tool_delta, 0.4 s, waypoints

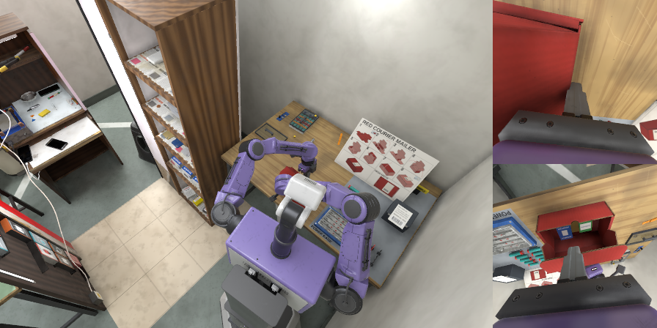R 225 1120 650, 33 85 42, -71 -7 70, 0. L 330 1230 784, 12 99 -12, 74 -1 68, 0. Base. Camera 1442, 0 82 58, 100 0 0

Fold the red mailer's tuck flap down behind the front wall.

R528496551500519502500 L500499501501500500501 B499500500
